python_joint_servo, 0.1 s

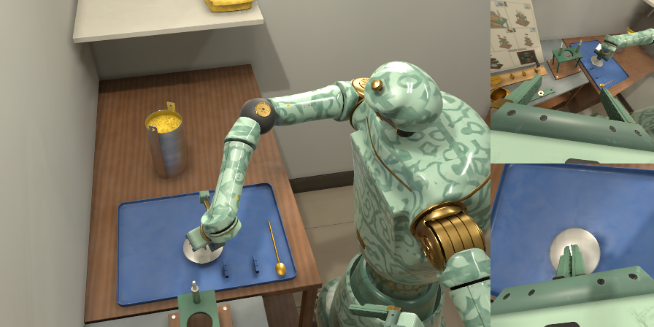R joints 113 -5 -119 68 -126 108 103, 590 -56 44, 21 -47 -86, -92 -38 -1, 3. L joints 3 66 63 121 -102 111 -45, 390 404 305, 62 -56 -55, -62 -78 8, 110. Torso joints 227. Base. Camera 623 749 1112, -13 -70 -70, -98 20 -2
right.servo_j([1.972, -0.080, -2.075, 1.178, -2.193, 1.891, 1.793])
right.gripper.move(0.003)
left.servo_j([0.046, 1.154, 1.101, 2.111, -1.781, 1.939, -0.779])
left.gripper.move(0.110)
torso.move(0.227)
base.move(0.000, 0.000, 0.000)

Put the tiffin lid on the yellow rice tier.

right.servo_j([1.995, -0.072, -2.070, 1.202, -2.187, 1.897, 1.781])
right.gripper.move(0.000)
left.servo_j([0.046, 1.153, 1.103, 2.112, -1.781, 1.940, -0.780])
